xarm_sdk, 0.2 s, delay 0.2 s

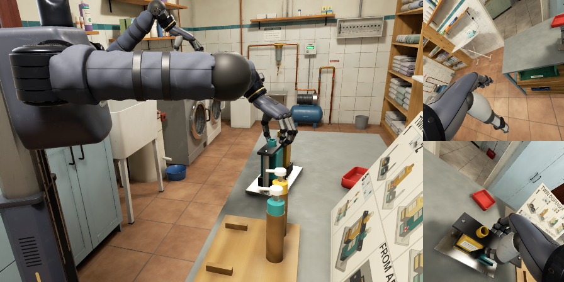R 599 -59 133, 0 -2 -100, 75 -66 2, 36, tips 14 22 124, 20 72 125, 3 73 125, -13 73 121, -28 69 109. L 415 446 346, 0 0 -100, -100 0 0, 96, tips 15 12 123, 21 -106 124, 4 -106 125, -13 -107 122, -28 -104 102. Base. Camera 250 -839 425, 18 93 -32, 98 -21 -5
right.set_servo_cartesian([599.0, -59.2, 133.1, 179.1, 1.0, 48.9])
right.set_gripper_position(318)
right.move_thumb(14.5, 21.7, 123.8)
right.move_index(20.4, 72.5, 125.3)
right.move_middle(3.5, 72.8, 124.6)
right.move_ring(-12.7, 73.2, 121.4)
right.move_little(-27.5, 68.9, 109.3)
left.set_servo_cartesian([414.8, 446.4, 346.4, -179.9, 0.0, -90.1])
left.set_gripper_position(850)
left.move_thumb(15.0, 12.0, 123.1)
left.move_index(21.1, -105.6, 124.2)
left.move_middle(4.0, -106.2, 125.3)
left.move_ring(-12.6, -106.9, 121.5)
left.move_little(-28.2, -104.4, 102.2)
base.move(0.0, 0.0, 0.0)

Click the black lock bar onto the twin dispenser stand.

right.set_servo_cartesian([598.9, -59.6, 137.8, 179.7, 1.6, 48.8])
right.set_gripper_position(186)
right.move_thumb(17.5, 51.7, 114.8)
right.move_index(20.4, 55.0, 121.5)
right.move_middle(3.9, 63.6, 122.4)
right.move_ring(-12.5, 69.7, 121.1)
right.move_little(-27.5, 68.8, 109.3)
left.set_servo_cartesian([417.7, 446.3, 346.1, -180.0, 0.0, -90.0])
